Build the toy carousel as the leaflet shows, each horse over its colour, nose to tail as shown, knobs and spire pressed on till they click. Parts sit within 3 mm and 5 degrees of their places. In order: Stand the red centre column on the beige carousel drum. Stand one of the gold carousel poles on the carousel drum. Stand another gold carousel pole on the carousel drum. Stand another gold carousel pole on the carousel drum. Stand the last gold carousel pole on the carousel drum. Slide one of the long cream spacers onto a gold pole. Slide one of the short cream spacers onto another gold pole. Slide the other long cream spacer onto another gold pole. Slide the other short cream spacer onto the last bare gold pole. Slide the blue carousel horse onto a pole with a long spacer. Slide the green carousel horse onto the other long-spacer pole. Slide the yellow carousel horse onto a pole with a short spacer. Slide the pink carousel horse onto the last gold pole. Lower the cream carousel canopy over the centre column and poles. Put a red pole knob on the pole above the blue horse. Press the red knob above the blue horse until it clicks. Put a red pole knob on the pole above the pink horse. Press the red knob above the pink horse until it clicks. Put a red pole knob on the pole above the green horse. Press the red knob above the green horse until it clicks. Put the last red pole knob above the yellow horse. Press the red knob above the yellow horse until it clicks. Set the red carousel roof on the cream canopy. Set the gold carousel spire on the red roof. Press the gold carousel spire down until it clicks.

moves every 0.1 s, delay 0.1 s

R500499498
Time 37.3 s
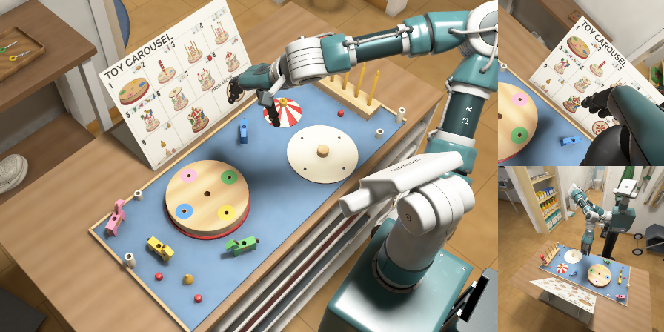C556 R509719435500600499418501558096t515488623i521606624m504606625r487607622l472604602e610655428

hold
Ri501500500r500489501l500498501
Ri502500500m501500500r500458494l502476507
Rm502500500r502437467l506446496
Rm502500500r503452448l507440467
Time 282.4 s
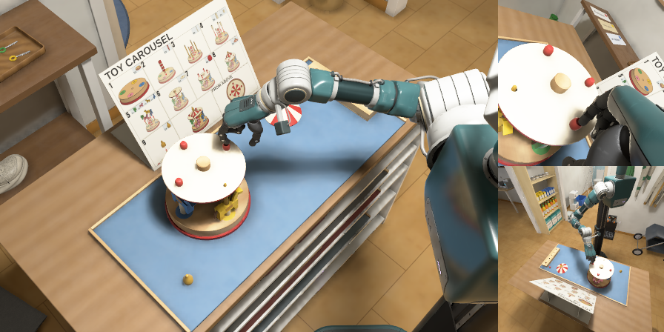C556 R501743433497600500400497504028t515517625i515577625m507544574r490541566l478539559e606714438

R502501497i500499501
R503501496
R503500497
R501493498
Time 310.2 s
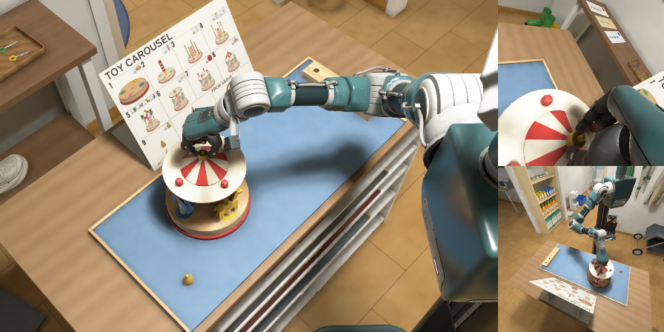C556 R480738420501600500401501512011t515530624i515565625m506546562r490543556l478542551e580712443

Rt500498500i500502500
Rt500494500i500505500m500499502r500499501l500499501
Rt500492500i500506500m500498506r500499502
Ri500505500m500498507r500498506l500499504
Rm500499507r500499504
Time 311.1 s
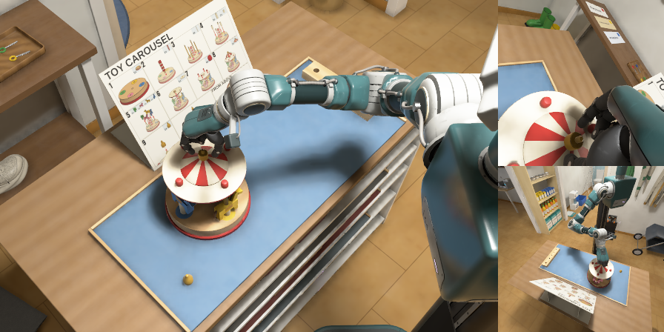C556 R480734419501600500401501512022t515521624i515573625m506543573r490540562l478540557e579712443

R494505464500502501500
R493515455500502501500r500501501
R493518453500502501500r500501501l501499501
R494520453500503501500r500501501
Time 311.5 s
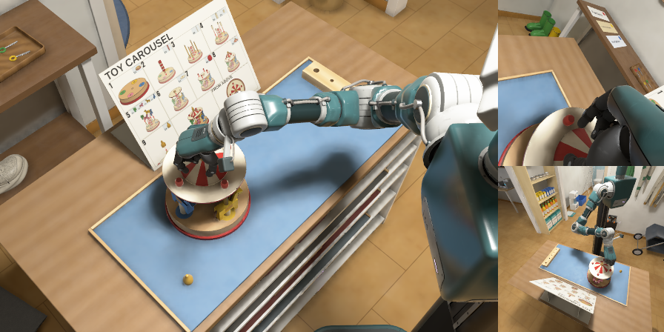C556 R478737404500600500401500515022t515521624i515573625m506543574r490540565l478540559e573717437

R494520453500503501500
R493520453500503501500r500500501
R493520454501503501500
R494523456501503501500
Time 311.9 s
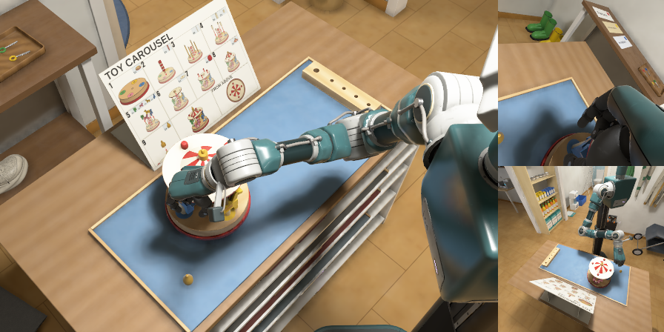C556 R475746384499600500402499520022t515521624i515573625m506543574r490540566l479539560e567725423

R495528460500502501500
R496536468500502501500
R497542476500503501500e504508481
R499542485500503501500e506506487
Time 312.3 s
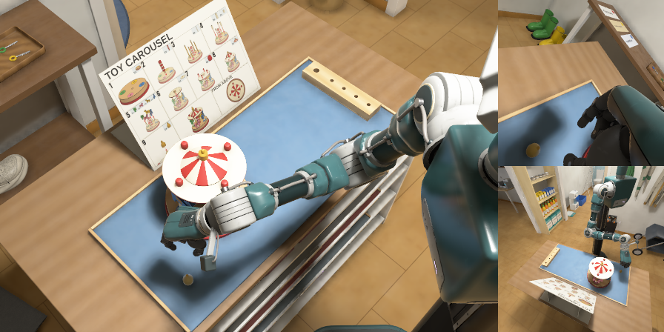C556 R472762368498600500403498524022t515521624i515573625m506543574r490540566l479539560e565731408

R501538492500502501500e507504491
R502531496500502501500
R501522498
R501512499
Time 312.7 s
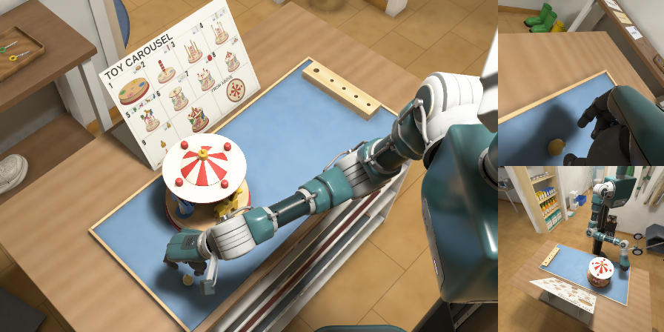C556 R472775365498600500404498527022t515521624i515573625m506543574r490540566l479539560e567733405

hold
hold
hold
R501508500
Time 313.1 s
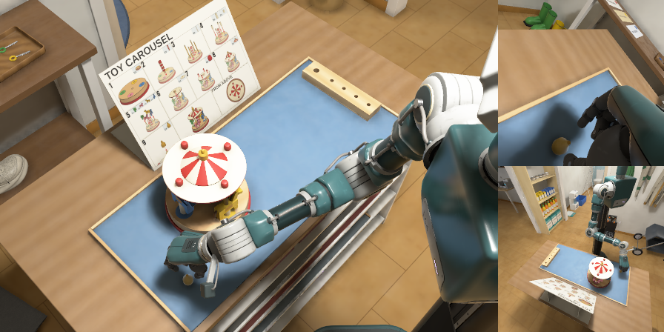C556 R472777366497600500404497528022t515521624i515573625m506543574r490540566l479539560e568733404

R501516500500501500500
R501519499
R501517499
R501515499
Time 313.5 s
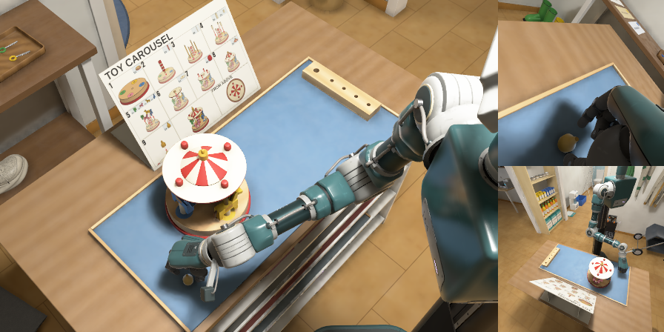C556 R471784366498600500404498528022t515521624i515573625m506543574r490540566l479539560e569734403

R501511499
R501505499
R501501499
hold
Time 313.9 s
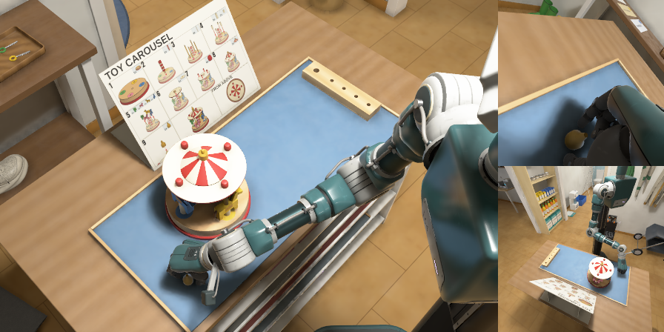C556 R471787366498600500404498528022t515521624i515573625m506543574r490540566l479539560e569734402

hold
Rt500504500i500496500
hold
Rt500504500i500496500
Rt500503500i500496500
Rt500503500i500496500
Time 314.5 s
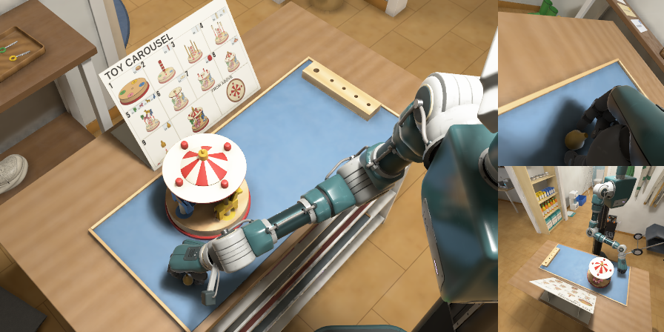C556 R471787366497600500404497529016t515525624i515569625m506543574r490540566l479539560e569734402

Rt500503500i500496500
Rt500503500i500496500
Rt500503500i500496500
Rt500504500i500498500
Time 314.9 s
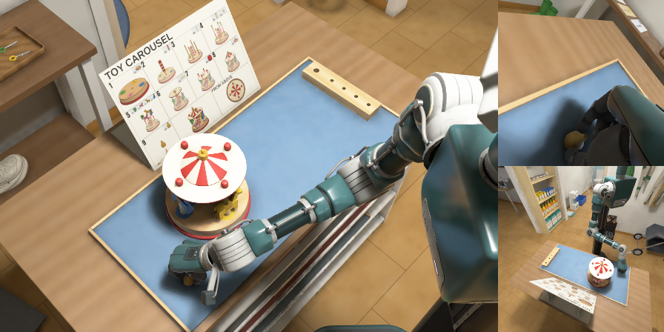C556 R471787366497600500404497529011t515528624i515565625m507543574r490540566l479539560e569734402

Rt500502499i500497499r500500499l500500499
Rt501504499i501495498m500500497r500500497l500500497
hold
Rt500506499i500494499m500500497r500500497l501500497
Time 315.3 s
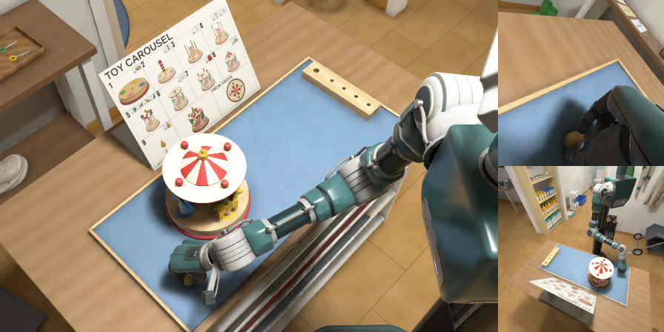C556 R471787366497600500404497529010t515528624i516563625m507543572r490540564l479539558e569734402

Ri500495499m500500497r500500497l501501497
R501492500m500500497
R501480501m500500497r500501498
R502468506m500501498l500501499e499497512
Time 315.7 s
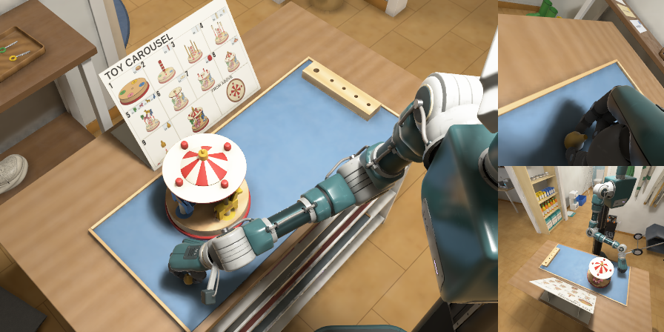C556 R471785366497600500404497529009t515529624i515563625m507543568r490540561l479540555e569734402

R503459513e499495518
R504454519500501500500r499501499e499493521
R505452521
R505452522
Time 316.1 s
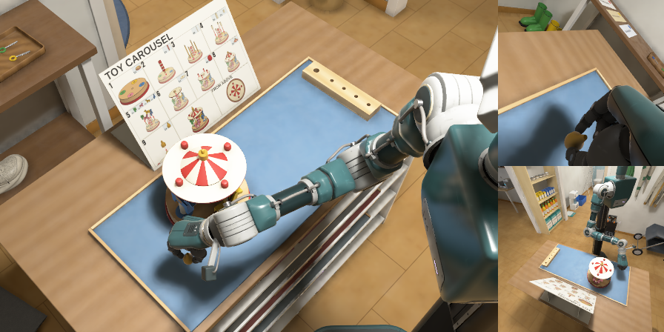C556 R473765374497600500404497529010t515529624i515563625m507544567r490541559l479541554e569731411

R504452521
R504452523
R505453525500501500500
R506456529
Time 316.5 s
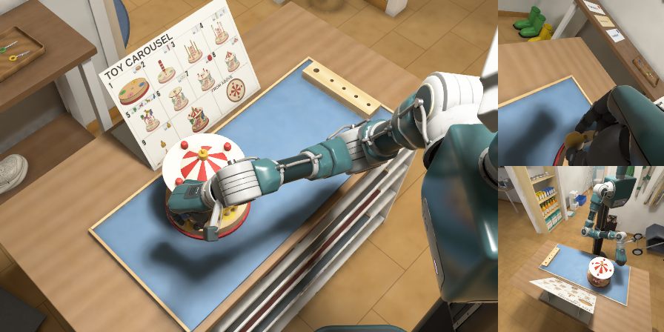C556 R474747383497600500404497529010t515529624i515563625m507544567r490541559l479541554e567728417

R507460533
R508466539e502483529
R509474544
R509482545
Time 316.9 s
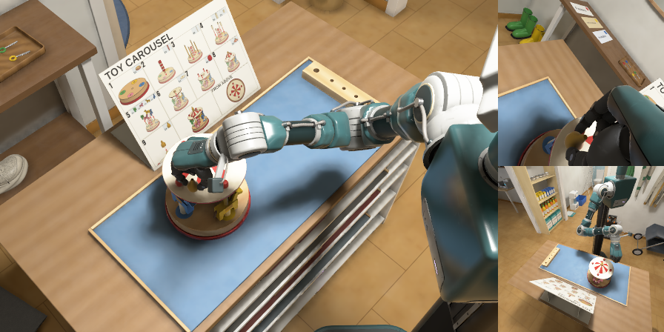C556 R477731399497600500404497529010t515529624i515563625m507544567r490541559l479541554e567722427

R509490543500501500500
R508497536
R506501528
R504501517
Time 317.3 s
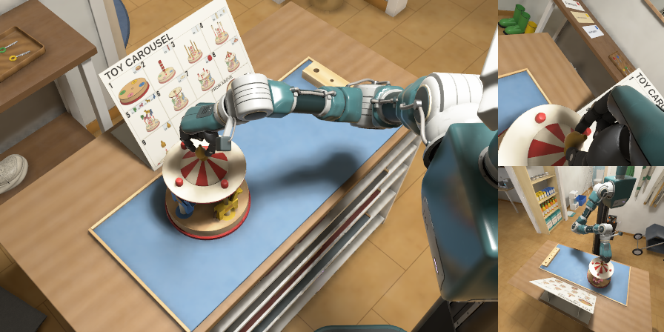C556 R480728418497600500405497530010t515529624i515563625m507544567r490541559l479541554e575716438

R502500507
R501500500501500500500
hold
hold
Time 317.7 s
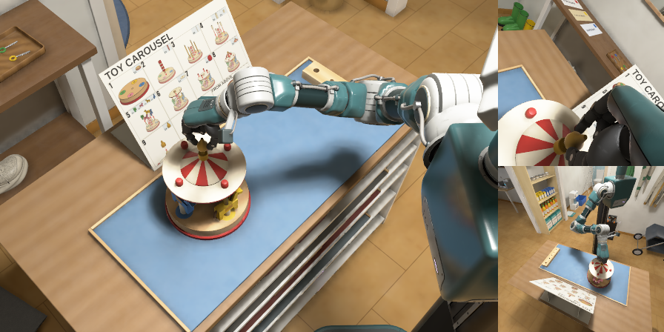C556 R481728420497600500405497530010t515529624i515563625m507544567r490541559l479541554e576715439

R501501500500500499500
R500504500500500497500
R500505499
R500505499
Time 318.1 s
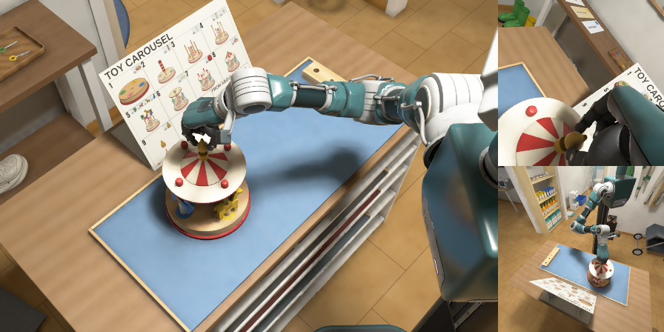C556 R480730420500600500405500530010t515529624i515563625m507544567r490541559l479541554e576715439

R502505499
R502505499
R501503499
hold
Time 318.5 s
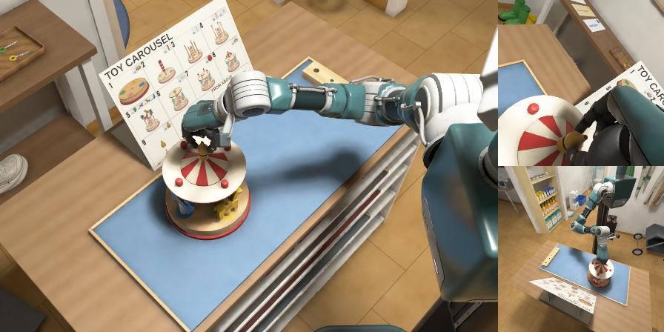C556 R480732420500600500405500530010t515529624i515563625m507544567r490541559l479541554e576716438

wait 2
Rt500503499i500497499
R501500498t501500500i500499500
Rt500499500i500501500
R501499499t500498500i500502500
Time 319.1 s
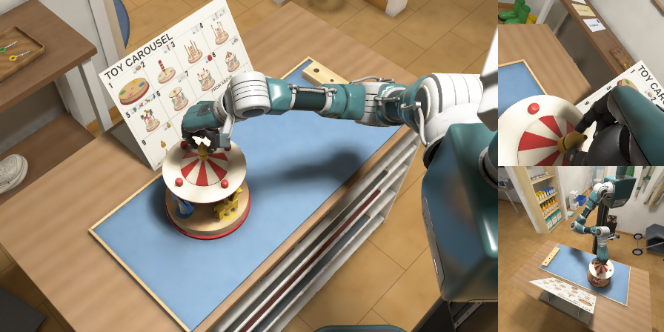C556 R480732420500600500405500530011t515528624i515564625m507544567r490541559l479541554e576716438

R501498499t500498500i500502500
R501496499t500497500i500503500
R501488499t500492500i500509500m500500502r500500502l500500502
R502480499t500492500i500510500m500501503r500498503
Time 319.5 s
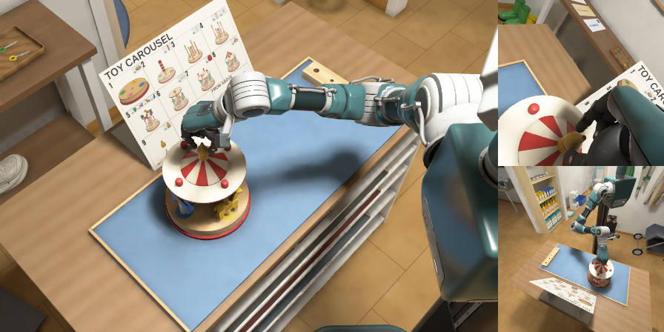C556 R480732420500600500405500530014t515526624i515566625m507544567r490541559l479541554e576716438

R506479497t500494500m500500505r500498503
R511483495m499499505r500499503l500500502
R516490494
R519497493r500500502l500500502
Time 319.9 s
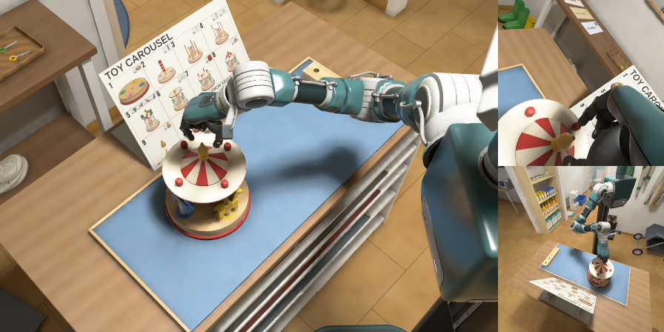C556 R482724419499600500405499530027t515518624i515576625m506544572r490539563l478541556e575714440

R515503494m500500501
R508506497r500501501l500499501
R503508498r500501501
R502509499
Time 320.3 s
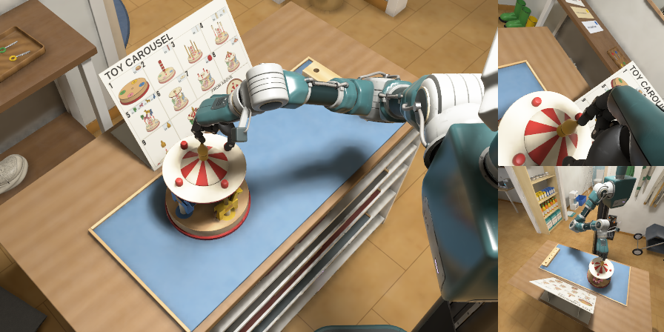C556 R488725418500600500405499530027t515518624i515576625m506543574r490540565l478540558e579715440

R502509499l501499501
R503512499
hold
R502509499
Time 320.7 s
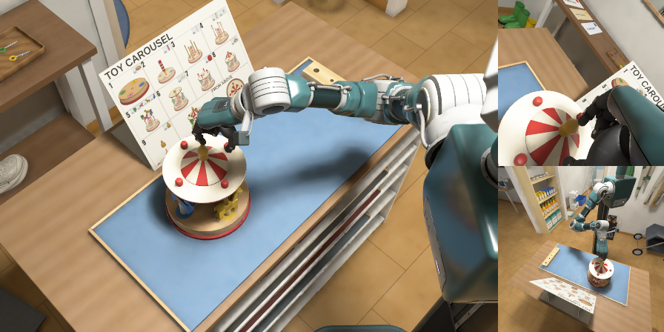C556 R488726418497600501405497530027t515518624i515576625m506543574r490540566l479539559e581715440

R500504499499500497500
R500499499i500499501
R499498498
hold
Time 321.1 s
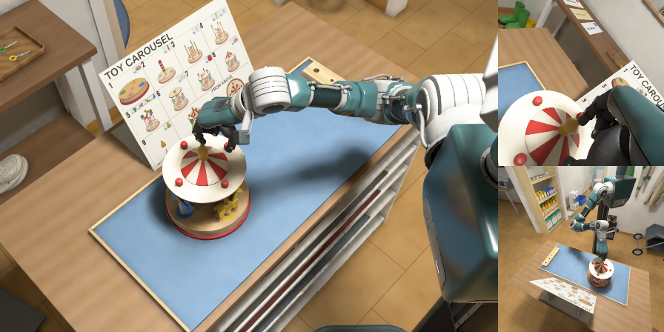C556 R488726418498600500405498530027t515518624i515576625m506543574r490540566l479539560e581715440

R500499498
R501498498
R500491499
R500484499
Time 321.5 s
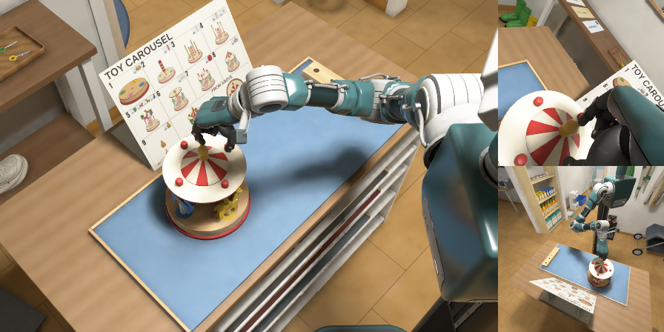C556 R488726417499600500405500530027t515518624i515576626m506543574r490540566l479539560e580715440

R501487499
hold
hold
hold
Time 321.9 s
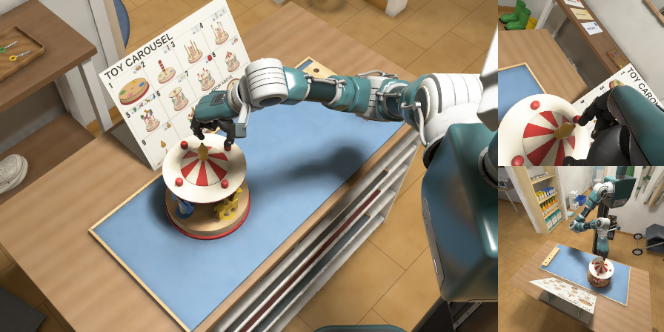C556 R488721417500600500405500530027t515518624i515576626m506543574r490540566l479539560e577714441

R509495508t500495500i500505500
R518490519t500489500i500511500
R527485528t500488500i500512500
R532482533
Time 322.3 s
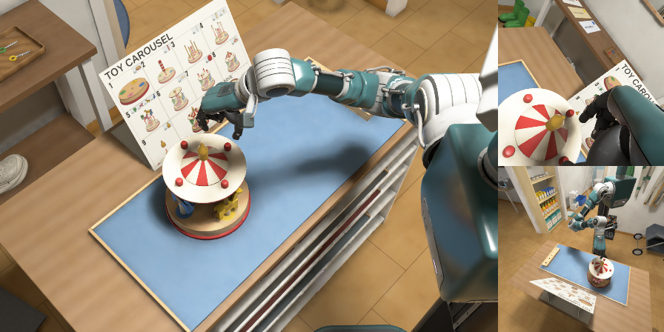C556 R493719423499600500405499530039t515510624i515584626m506543574r490540566l479539560e581713443

R533481536
R533481536
R531482534
R529483531
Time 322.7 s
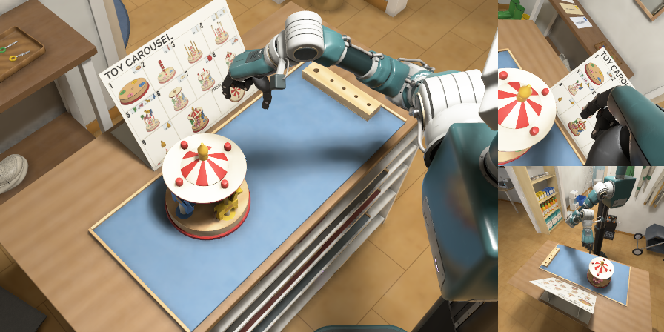C556 R507711440499600500405499530047t515504624i515589626m506543574r490540566l479539560e595710445

R523487524
R517491517
R509495509
hold
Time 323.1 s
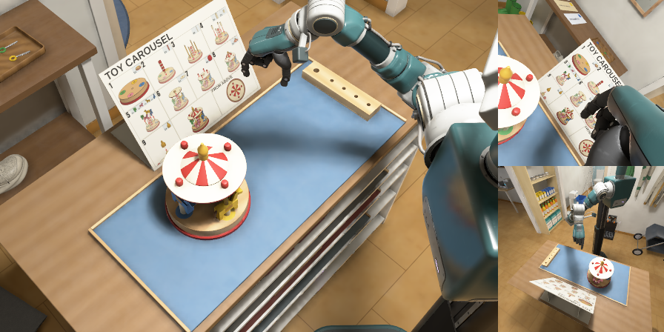C556 R515706450499600500405499530047t515504624i515589626m506543574r490540566l479539560e602710443

hold
hold
hold
hold
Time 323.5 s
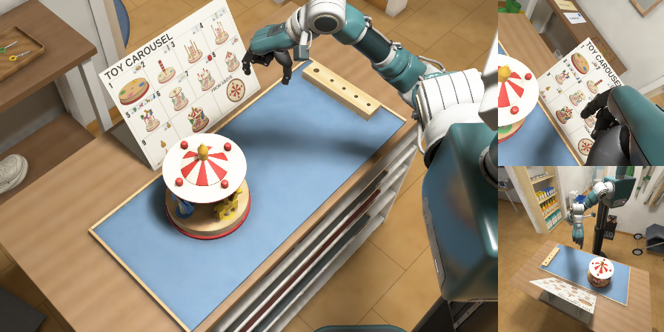C556 R516706450500600500405499530047t515504624i515589626m506543574r490540566l479539560e602710443

hold
hold
hold
hold
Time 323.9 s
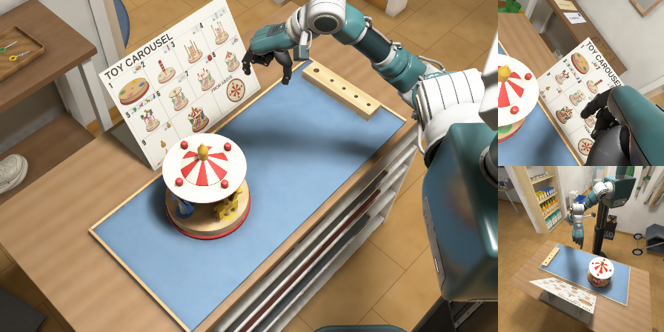C556 R516706450500600500405499530047t515504624i515589626m506543574r490540566l479539560e602710443

hold
hold
hold
hold
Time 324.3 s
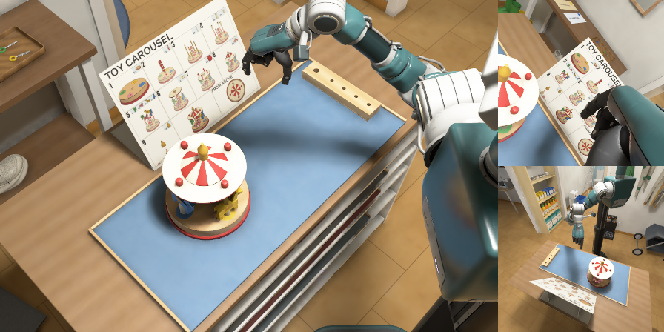C556 R516706450500600500405499530047t515504624i515589626m506543574r490540566l479539560e602710443

done
